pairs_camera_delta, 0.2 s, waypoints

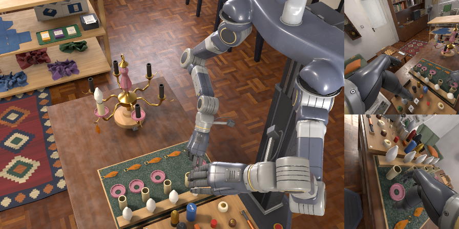R 112 188 1472, 0 70 72, -34 67 -66, 69, tips 15 5 124, 24 89 125, 6 89 126, -10 40 66, -21 39 59. L 111 163 938, -13 34 93, 98 16 8, 96, tips 15 12 123, 21 -106 124, 4 -106 125, -13 -107 122, -28 -104 102. Base. Camera 1217, 0 -70 -72

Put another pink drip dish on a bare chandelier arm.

R: position x=+1 y=+9 z=+10 grip=-18 thumb thumb_x=+0 thumb_y=+7 thumb_z=+0 index index_x=+0 index_y=-8 index_z=+0 middle middle_x=+0 middle_y=-8 middle_z=+0 ring ring_x=+0 ring_y=+0 ring_z=+0 little little_x=-1 little_y=+0 little_z=-1 | base forward=+0 left=+0 turn_left=+0.0
